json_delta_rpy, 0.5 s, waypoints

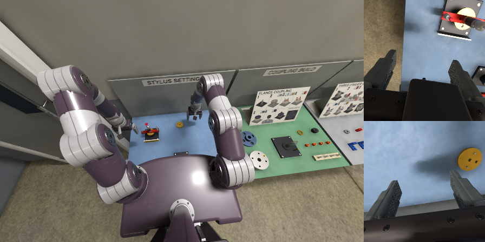R 501 -155 976, -1 -1 -100, 0 100 -1, 85. L 372 297 1080, 0 0 -100, 1 -100 0, 94. Base. Camera 11 -6 1789, 50 -5 -86, -11 -99 0

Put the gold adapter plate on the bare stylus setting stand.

{"right": {"position": {"x": 25.9, "y": 102.4, "z": -62.2}, "rotation": {"roll": 0.3, "pitch": -0.5, "yaw": 0.4}, "grip": 0.87}, "left": {"position": {"x": 0.0, "y": 0.7, "z": -0.3}}, "base": {"forward": 0.1, "left": 0.1, "turn_left": 0.0}}
